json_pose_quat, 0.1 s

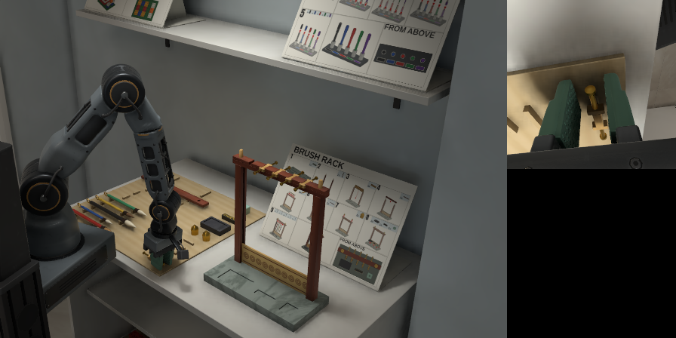R 254 -198 26, 4 14 -99, -96 27 0, 25. Base. Camera -915 -1003 986, 82 37 -43, 42 -91 2
{"arm": {"position": [0.254, -0.198, 0.026], "rotation": [0.055, -0.602, 0.796, 0.043], "gripper": 0.025}, "base": [0.000, 0.000, 0.000]}

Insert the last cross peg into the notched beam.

{"arm": {"gripper": 0.000}}
